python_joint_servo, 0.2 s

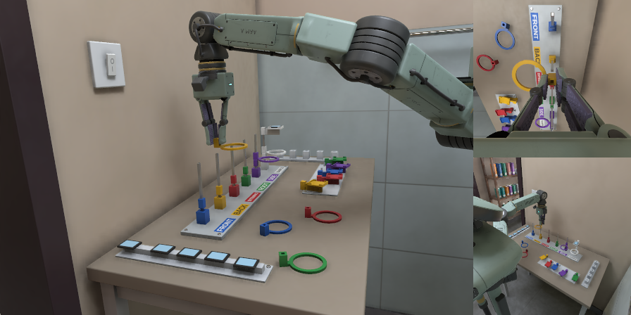R joints -60 117 88 71 65 101 -107, 764 208 187, 0 0 -100, 100 6 0, 13. Torso joints 610. Base. Camera 364 935 324, 42 -88 -22, -90 -42 -5
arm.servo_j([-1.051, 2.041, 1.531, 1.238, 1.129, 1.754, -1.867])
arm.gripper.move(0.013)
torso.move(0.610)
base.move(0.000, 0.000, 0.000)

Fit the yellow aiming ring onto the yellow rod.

arm.servo_j([-1.056, 2.034, 1.535, 1.241, 1.134, 1.749, -1.860])
arm.gripper.move(0.000)
